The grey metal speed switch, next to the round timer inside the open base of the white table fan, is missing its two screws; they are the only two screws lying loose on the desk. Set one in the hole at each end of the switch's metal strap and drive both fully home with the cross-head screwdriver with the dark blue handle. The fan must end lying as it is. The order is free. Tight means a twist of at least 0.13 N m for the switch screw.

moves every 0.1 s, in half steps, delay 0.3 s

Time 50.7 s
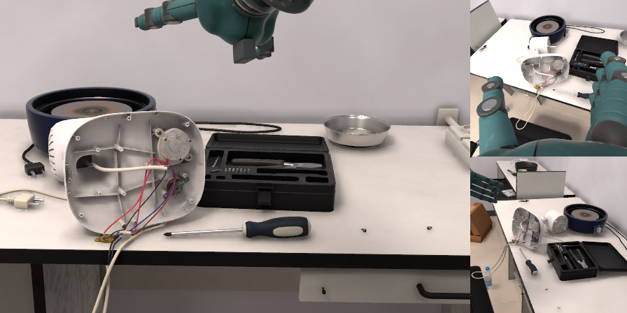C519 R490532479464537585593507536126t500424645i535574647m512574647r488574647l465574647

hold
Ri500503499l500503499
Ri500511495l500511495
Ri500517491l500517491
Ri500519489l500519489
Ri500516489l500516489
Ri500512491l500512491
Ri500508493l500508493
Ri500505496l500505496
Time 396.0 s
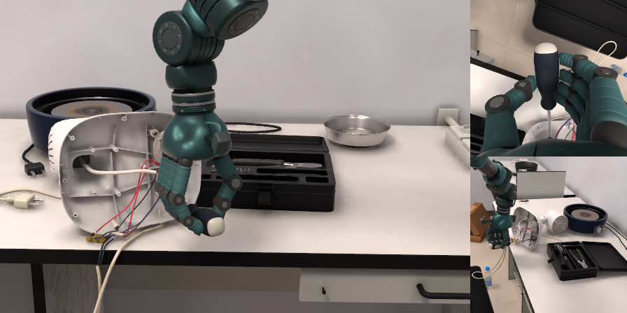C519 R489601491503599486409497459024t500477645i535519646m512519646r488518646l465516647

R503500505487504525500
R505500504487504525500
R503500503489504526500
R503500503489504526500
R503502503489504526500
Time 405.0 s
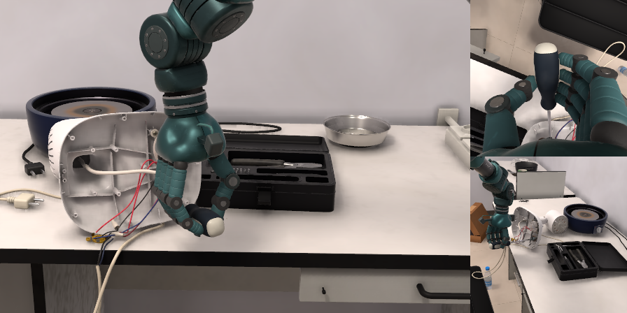C519 R488602491510599489409504459024t500477645i535519646m512519646r488518646l465516646

R503498505489504526500
R503498503489506526500
R503500505489504526500
R505500505487504525500
R503500505487504525500
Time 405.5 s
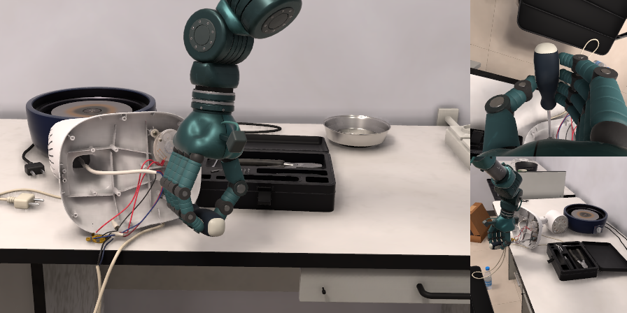C519 R489601492486597478409478463024t500477645i535519646m512519646r488518646l465516646

R503502503489504526500
R503502503489504526500
R503500503489504524500
R503500505489504524500
R503502505489504526500
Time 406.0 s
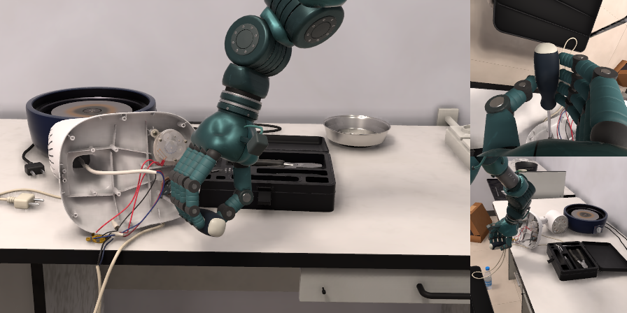C519 R490602492467590470415458469024t500477645i535519646m512519646r488518646l465516646

R503504503489504526500
R503502503489504526500
R503502505489504526500
R503502503487504525500
R503502503489504526500
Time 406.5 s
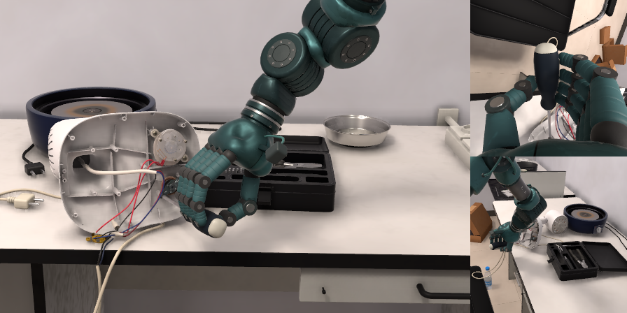C519 R490602492448578464425439476024t500477645i535519646m512519646r488518646l465516646

R503504503489504524500
R503504503489504526500
R503504503489504526500
R503504503489504526500
R501502502489504524500
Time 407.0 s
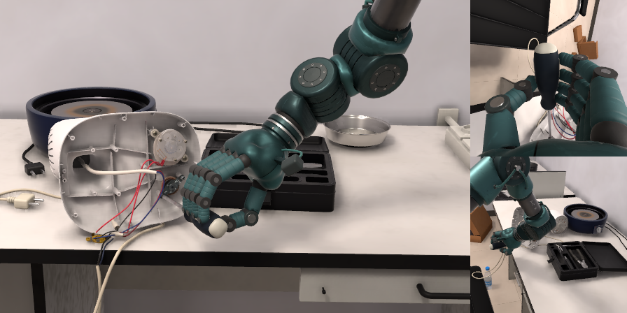C519 R491603492431559459441421487024t500477645i535519646m512519646r488518646l465516646

R501504502487504523500
R501504502487504525500
R503504503489504526500
R501504502489504526500
R501506502489504526500
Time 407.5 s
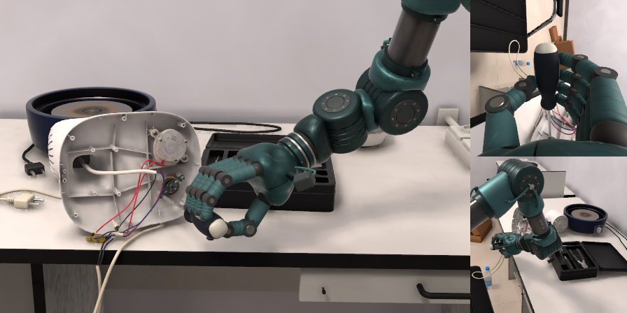C519 R491603492420541457456410496024t500477645i535519646m512519646r488518646l465516646

R501506502489504524500
R499502502494502515500
R499500502498502508500
R499500502
hold
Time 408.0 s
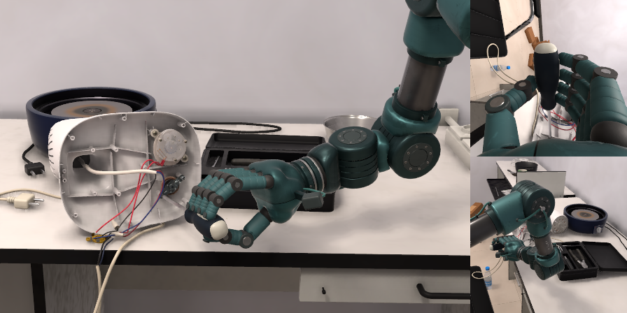C519 R491604492413522456474404504024t500477645i535519646m512519646r488518646l465516646

hold
R500500500
R501500496
hold
R501498496501498498500
R499496498506498487500
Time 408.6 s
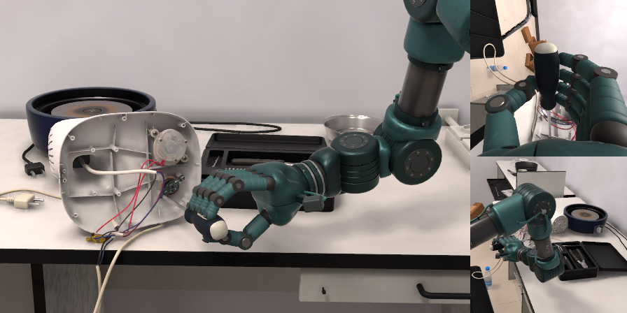C519 R492604492412521457475403505024t500477645i535519646m512519646r488518646l465516646

R498494499511496476500
R498492499515494469500
R498494499515494467500
R496494499515494467500
R496494499515496467500
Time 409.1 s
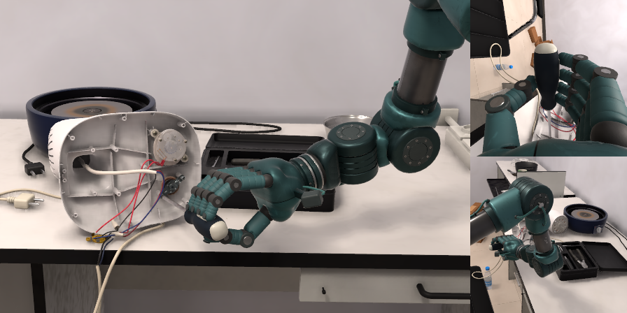C519 R491603492416533456464407500024t500477645i535519646m512519646r488518646l465516646

R496494499515496467500
R496494499515494467500
R496494501515494467500
R494494498515494467500
R494494498515494467500
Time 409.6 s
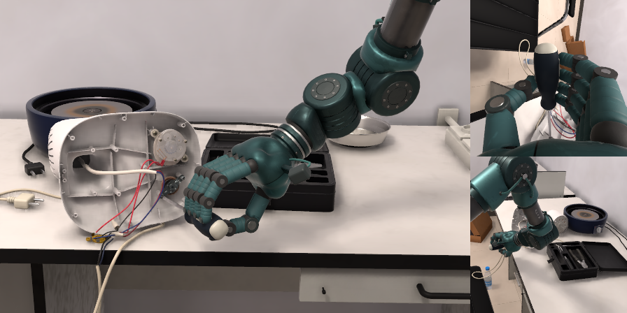C519 R491603492432561459439422486024t500477645i535519646m512519646r488518646l465516646

R494494498515494467500
R494496498515496469500
R494496498515496467500
R494496498515496467500
R493496496517494467500
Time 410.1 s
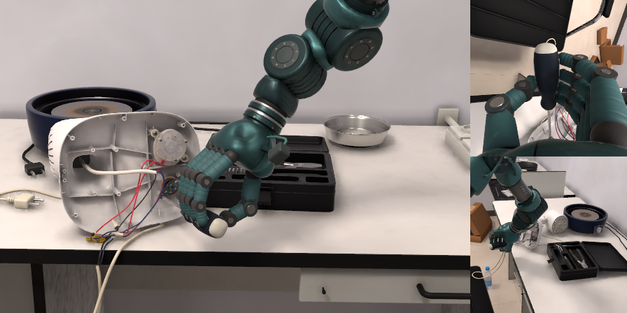C519 R490602491456583465420446473024t500477645i535519646m512519646r488518646l465516646

R493498496517494469500
R495498496515494467500
R494498498515494467500
R492498498515494467500
R493500496515494467500
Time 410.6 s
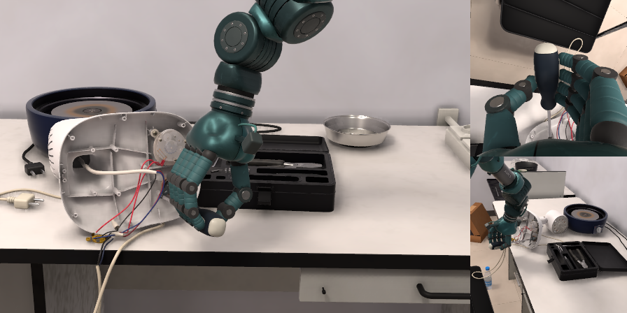C519 R489601491486596478410478463024t500477645i535519646m512519646r488518646l465516646

R493502496515494467500
R493502496517494467500
R495502496517494467500
R495502496515494467500
R495502496515496469500
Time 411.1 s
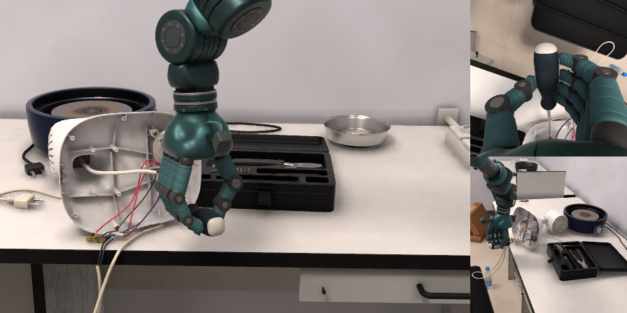C519 R488601491515598491410510458024t500477645i535519646m512519646r488518646l465516646

R495504496510498478500
hold
hold
hold
hold
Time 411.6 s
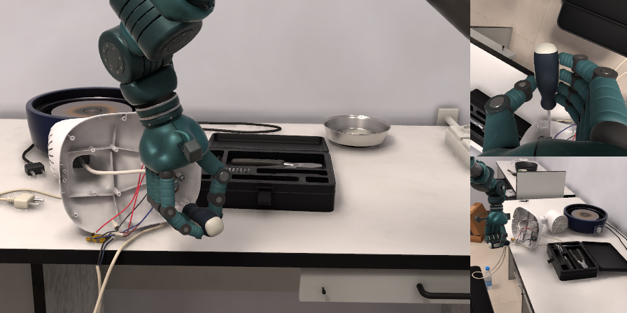C519 R487602490535594501415532458024t500477645i535519646m512519646r488518646l465516646

R499500502
hold
R499500502
R499500502
hold
R499498502
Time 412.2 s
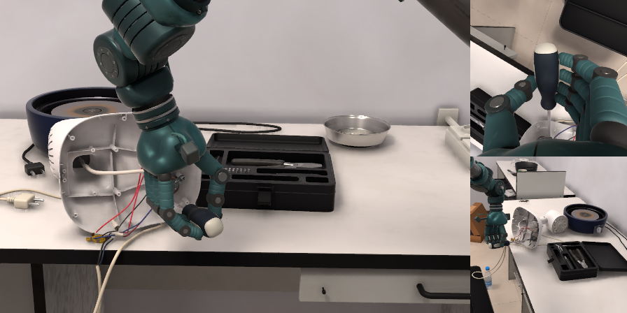C519 R487602490535593501415532458024t500477645i535519646m512519646r488518646l465516646

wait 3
R498500501
R497502503
hold
hold
R499500504498500506500
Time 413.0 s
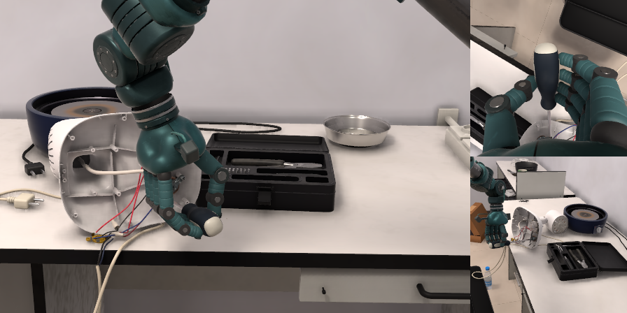C519 R487602491536593501416533458024t500477645i535519646m512519646r488518646l465516646

R501498504495500511500
R503498505494502515500
R501498504493502517500
R501498504493502517500
R503498505491502518500
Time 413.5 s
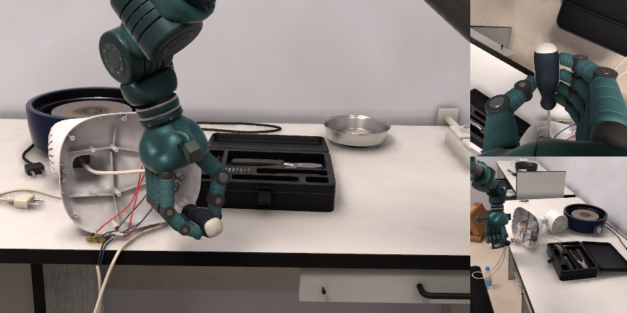C519 R487602491530595498414527457024t500477645i535519646m512519646r488518646l465516646

R503498505490504522500
R503500505489504526500
R503498505489504526500
R503498505489504526500
R503498505489504526500
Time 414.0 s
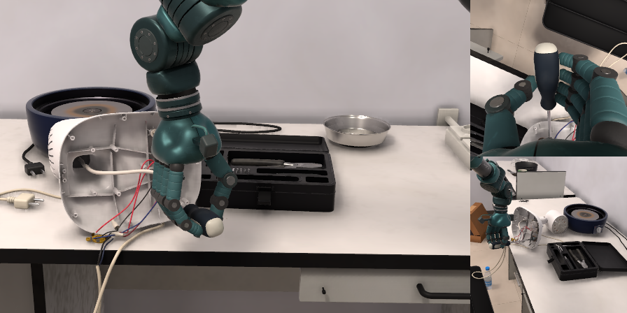C519 R488602491514599490410509458024t500477645i535519646m512519646r488518646l465516646

R503498505489504526500
R503498505487504525500
R505500505487504525500
R505500505489504526500
R503500505489504526500
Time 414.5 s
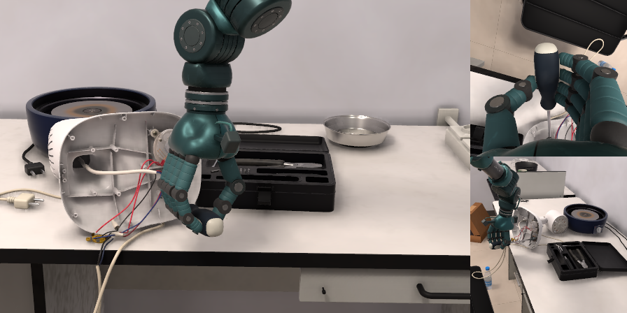C519 R488602491492598481409485462024t500477645i535519646m512520646r488518646l465516646

R503500505489504526500
R503502505489504526500
R503500505489504526500
R503500505489504526500
R503500505489504526500
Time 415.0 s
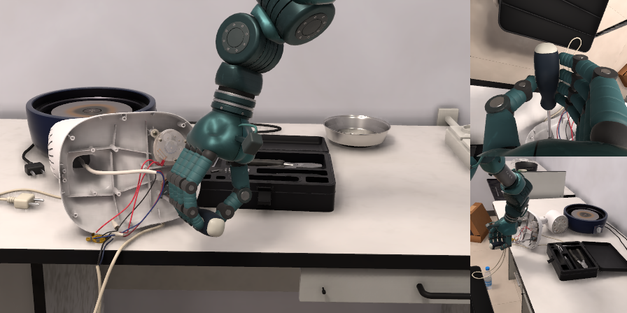C519 R489602492469591471414461468024t500477645i535519646m512519646r488518646l465516646

R503502505489504526500
R505502505489504526500
R503502505489504526500
R503502505489504524500
R503504503489504526500
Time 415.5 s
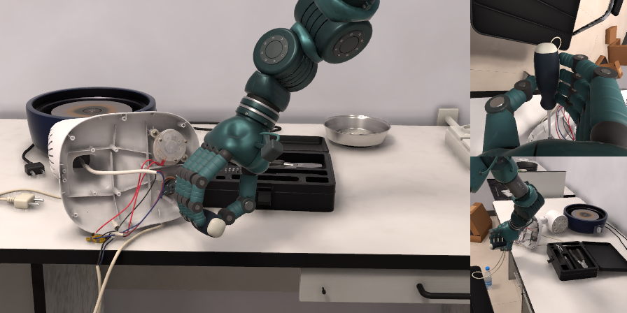C519 R490602492452580465422442475024t500477645i535519646m512519646r488518646l465516646

R503502503489504526500
R503504505489504526500
R503502505489504526500
R503504503489504526500
R503504503487504525500
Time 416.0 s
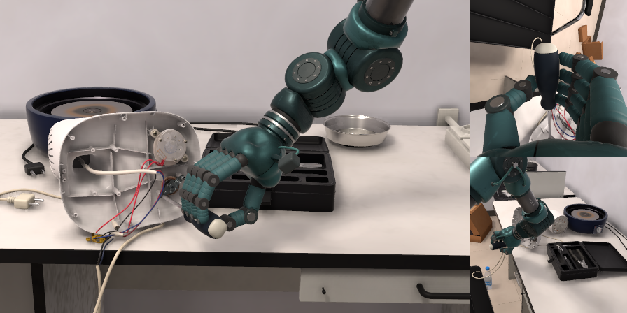C519 R490602492435565460436425484024t500477645i535519646m512519646r488518646l465516646

R501504502489504526500
R501504502489504524500
R501504502489504524500
R503504503489504526500
R501504502489504526500
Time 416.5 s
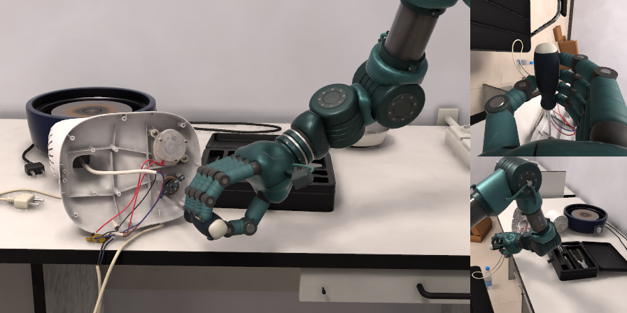C519 R491603492422545457452412493024t500477645i535519646m512519646r488518646l465516646

R501504502487504525500
R501504502489504524500
R501502502493502517500
hold
hold
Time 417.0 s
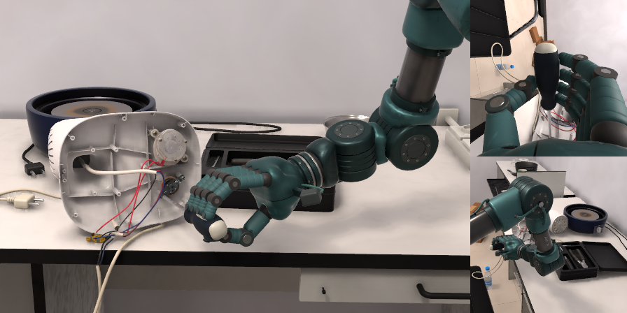C519 R491604492413523457473404504024t500477645i535519646m512519646r488518646l465516646

R500498500
R501498496
hold
R501500496501500498500
R499498498506498487500
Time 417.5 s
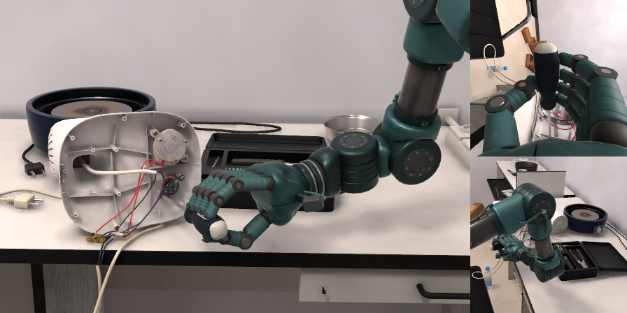C519 R491604492412521457475403505024t500477645i535519646m512519646r488518646l465516646

R498494499511496476500
R498492499515494469500
R498494499515494467500
R496494499515494467500
R496494501515496467500
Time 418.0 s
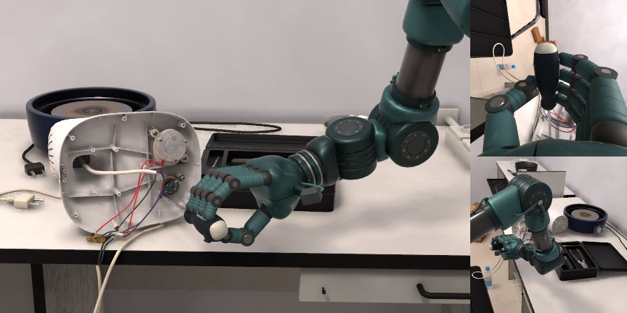C519 R491603492419539456458409497024t500477645i535519646m512519646r488518646l465516646

R496494499515496467500
R496494499515494467500
R496494499515494467500
R494494498515494467500
R494494498515494467500
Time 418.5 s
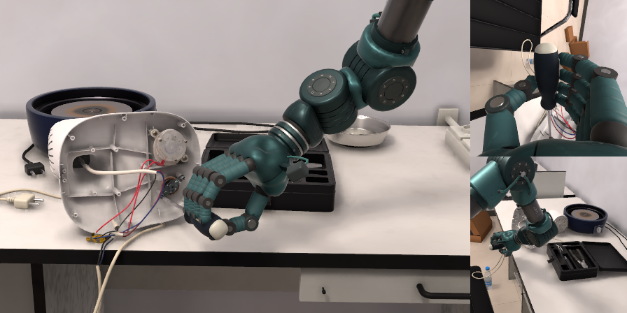C519 R491603492434563459437424485024t500477645i535519646m512519646r488518646l465516646

R494494498517494467500
R494496498517496467500
R494496498515496467500
R494496498515494467500
R495498496515494469500
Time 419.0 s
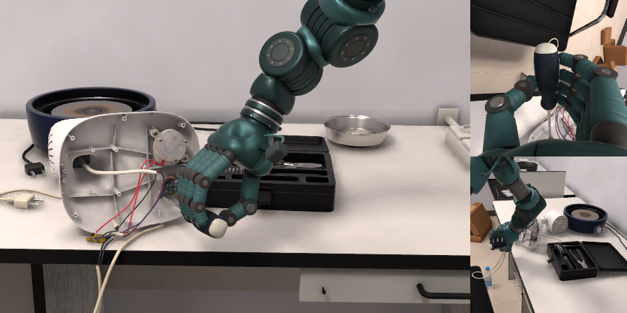C519 R490602491461586468417451471024t500477645i535519646m512519646r488518646l465516646

R492498498515494467500
R492498498515494467500
R493498496517494467500
R495500496517496467500
R495500496515496467500
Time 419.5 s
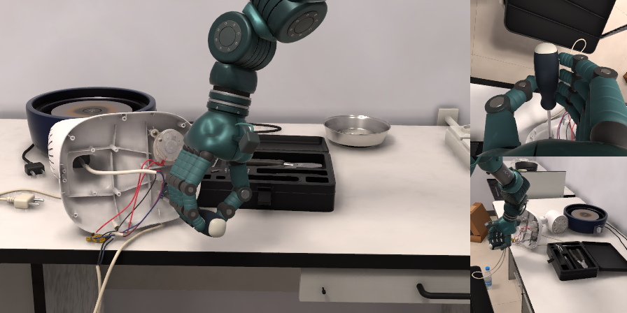C519 R489602491486596477410478463024t500477645i535519646m512519646r488518646l465516646

R492500498515494467500
R492500498515494467500
R493502496515494467500
R495504496515494467500
R495502496515494469500
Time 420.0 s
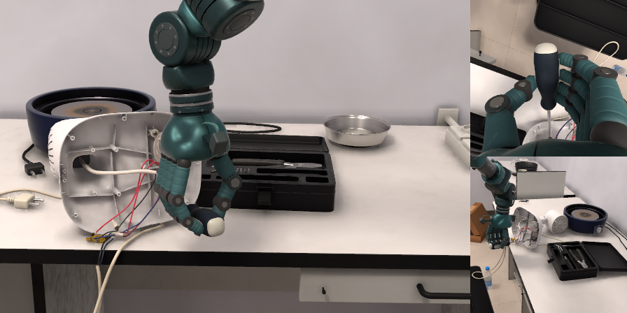C519 R488601491515598491410510458024t500477645i535519646m512519646r488518646l465516646

R497502497510496480500
hold
hold
hold
hold
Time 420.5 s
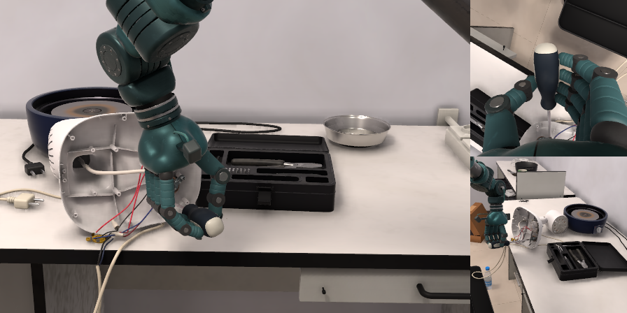C519 R488601490535594500415532457024t500477645i535519646m512519646r488518646l465516646

hold
R499500502
hold
R499500502
R498500501
hold
R499500502
hold
